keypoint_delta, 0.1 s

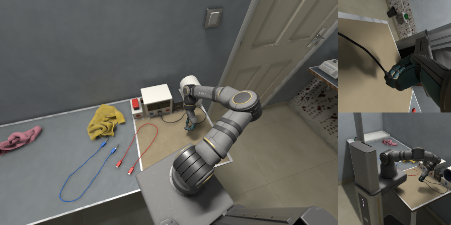R 112 693 395, -29 95 -14, 42 0 -91, 12, tips 13 26 104, 19 51 106, 4 51 104. Base. Head -30 54. Camera 771, 0 81 58, 100 0 0

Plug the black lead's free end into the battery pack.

R499500501505501515483501533t503515495i498486495m500497499 B500500500 E501500
